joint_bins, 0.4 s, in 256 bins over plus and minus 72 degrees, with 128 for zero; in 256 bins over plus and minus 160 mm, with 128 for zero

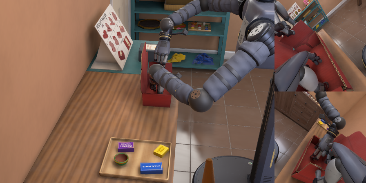R joints 71 51 -88 105 104 -46 -45, 464 -105 925, 1 10 -99, 6 99 10, 28, tips 16 17 106, 16 76 107, 6 44 74, -10 40 66, -22 39 60. L joints 45 27 -66 89 75 -59 -42, 475 11 817, 1 0 -100, -2 100 0, 62, tips 15 -11 124, 23 -88 125, 6 -88 125, -10 -41 65, -21 -39 58. Torso joints 734. Base. Camera 361 1552 1763, 13 -85 -51, -99 -15 0

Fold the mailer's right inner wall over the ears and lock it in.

123 137 132 126 135 124 114 71 128 128 128 128 128 128 128 128 128 128 128 128 128 128 128 128 128 128 128 128 128 128 181 128 128 128 128 128 128 128 128 128 128 128 128 128 128 128 128 128 128 128
